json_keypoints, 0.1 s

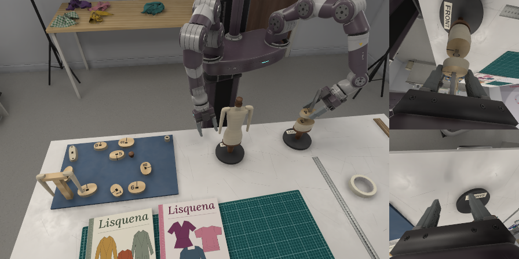R 284 -277 73, 37 13 -92, 6 98 16, 68. L 443 145 200, -16 -65 -75, 97 -24 1, 55. Base. Camera 1032 -646 975, -63 25 -73, 36 93 1
{"right": {"points": [239.6, -292.4, 183.1, 281.1, -320.3, 65.5, 286.5, -233.8, 79.6]}, "left": {"points": [461.5, 223.2, 289.8, 478.7, 136.4, 200.6, 406.3, 154.5, 200.2]}, "base": [0.0, 0.0, 0.000]}

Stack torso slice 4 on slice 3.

{"right": {"points": [239.0, -344.4, 184.6, 269.0, -393.4, 70.5, 298.3, -310.9, 76.5]}, "left": {"points": [460.9, 222.4, 255.1, 476.2, 136.3, 165.8, 408.4, 153.2, 165.3]}, "base": [-0.1, 0.0, 0.000]}
